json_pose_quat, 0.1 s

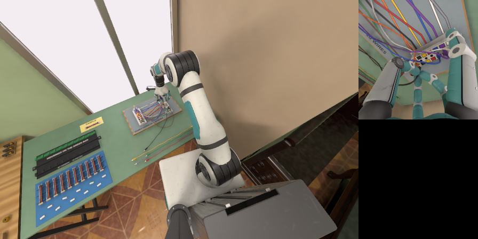R 650 91 79, -14 -4 -99, 31 -95 0, 3, tips 0 -8 133, 89 -29 145, 7 7 133, -6 7 133, -89 -29 145. Base. Camera 10 167 832, 50 -16 -85, -29 -96 0
{"arm": {"position": [0.650, 0.091, 0.079], "rotation": [0.012, 0.985, 0.155, -0.071], "gripper": 0.003, "thumb": [0.000, -0.008, 0.133], "index": [0.089, -0.029, 0.145], "middle": [0.007, 0.007, 0.133], "ring": [-0.006, 0.007, 0.133], "little": [-0.089, -0.029, 0.145]}, "base": [0.000, 0.000, 0.000]}

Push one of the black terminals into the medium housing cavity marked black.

{"arm": {"position": [0.650, 0.093, 0.074], "rotation": [0.010, 0.985, 0.155, -0.071], "gripper": 0.000, "thumb": [0.000, -0.002, 0.128], "middle": [0.002, 0.002, 0.128], "ring": [-0.002, 0.002, 0.128]}}
